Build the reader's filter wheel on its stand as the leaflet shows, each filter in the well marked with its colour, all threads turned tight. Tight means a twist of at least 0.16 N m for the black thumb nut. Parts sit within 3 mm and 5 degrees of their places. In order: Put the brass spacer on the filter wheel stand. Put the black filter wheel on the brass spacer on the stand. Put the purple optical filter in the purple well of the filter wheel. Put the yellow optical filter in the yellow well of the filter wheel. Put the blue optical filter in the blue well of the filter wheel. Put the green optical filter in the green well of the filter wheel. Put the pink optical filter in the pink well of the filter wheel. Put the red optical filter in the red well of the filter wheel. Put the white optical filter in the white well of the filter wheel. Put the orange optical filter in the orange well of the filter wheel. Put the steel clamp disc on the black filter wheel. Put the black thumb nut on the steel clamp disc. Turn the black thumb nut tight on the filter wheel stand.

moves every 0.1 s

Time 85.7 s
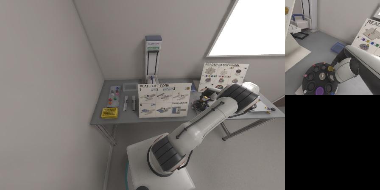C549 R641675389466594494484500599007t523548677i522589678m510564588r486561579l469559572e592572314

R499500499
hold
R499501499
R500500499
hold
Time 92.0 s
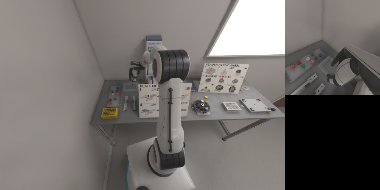C548 R474649425474593474454513588021t521537676i521596678m509561605r486557594l470555585e524544320

R450508512503493502500
R452509514503495502500
R454512517504498502500
R457515519504500502500
R459519519504501503500
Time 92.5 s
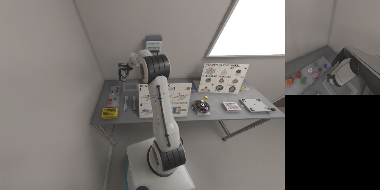C548 R448656434475594476448508585021t521537676i521596678m509561605r486557594l470555585e514553330

R464525517504501503500
R472529514505502503500
R479532511
R486532507504502502500
R492529504504501502500
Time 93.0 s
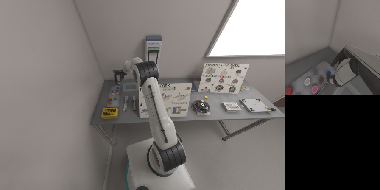C548 R434673439472594481449502586021t521537676i521596678m509561605r486557594l470555585e506565339

R497523502
R500516501
R501510500
hold
hold
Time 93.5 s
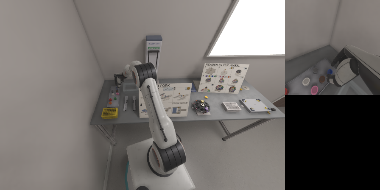C548 R434680440471594483450500586021t521537676i521596678m509561605r486557594l470555585e504568341

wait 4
R502499499
hold
hold
hold
Rt500502501i500498500
R501501500t500503500i500495499m500500499r500500499l500500499
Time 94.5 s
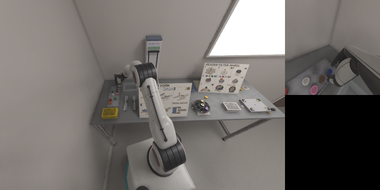C548 R434680440471594483450500586020t521538677i521596678m509561605r486557594l470555585e505568341

R502504500t500499500i500498500m500501500r499500500l500500499
R502505500t500501500l500501500
R501505500500500501500l500500501
R500505499t500501500
R501505499r501500500
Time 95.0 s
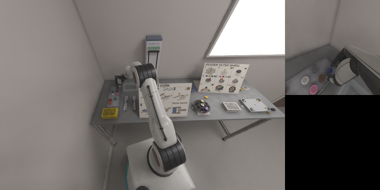C548 R434683440470594483450500586018t521539677i522595678m509562605r485557594l469555585e505570342

R501504499l501500500
R501504500
R500504499
hold
hold
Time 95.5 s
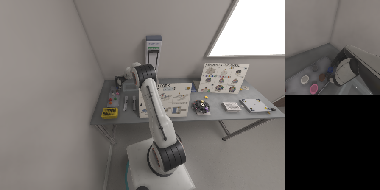C548 R434686440470594483450500586018t521539677i522595678m509562605r486557594l470555585e504571343

R501499500
hold
Rt500503500i500496500
Rt500505500i500494500
Ri500493500
Rt500504500i501493500
Rt500504500i501493500
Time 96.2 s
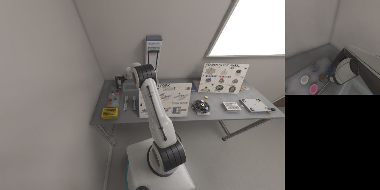C548 R434686440470594483450500587010t522544677i522588679m509562605r486557594l470555585e504571343

Rt500499500i500498499
Rt500503499i500495498m500500499r500500499l500500499
Rt500508498i501492497m500500496r500500496l500500496
R501499499t501512497i502491497m500499495l501500496
Rt501511497m500500495r500500496l501501496
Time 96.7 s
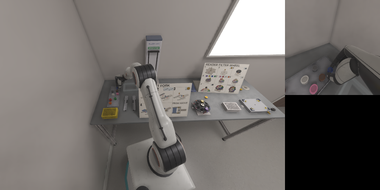C548 R434686440470594483450500586009t521544677i522585678m509562602r486557591l470556582e504571343

Ri501491497m500500495r499500496l501501496
Rm500500496r499500496
Ri501490498m500500496r500501496l501501497
R501498499m500500496r500501496l500501497
R501494499
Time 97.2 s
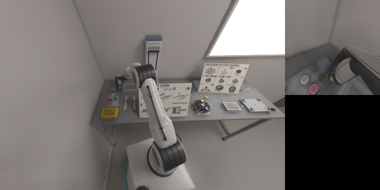C548 R434686440470594483450500587008t522545676i522586678m509563596r486558585l470557577e504571343

R501490500m500500496r500501496l500501497
R504485501m500500496r500501496l500501497
R508482501500499500500
R515477501501497501500m500501497r499502498l500501498
R522474501501496501500
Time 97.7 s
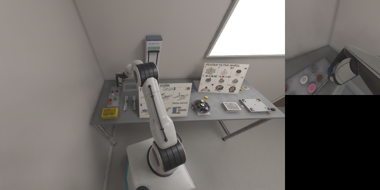C548 R438677441470594483448499586008t522545676i522585679m510563590r486559580l469559573e507567341

R529470498501496499500
R534469493502495497500
R539470487502495496500
R542473483502495494500
R543477480502495493500
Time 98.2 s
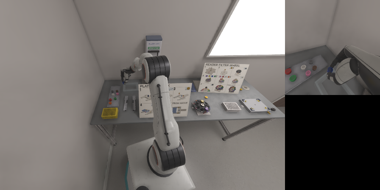C548 R457662437477596486442498581009t522545676i522585679m510564589r486560580l469559572e516554332

R543479477502495492500
R543482476502495492500
R545483476502496491500
R546485478501497491500
R546486479501497492500
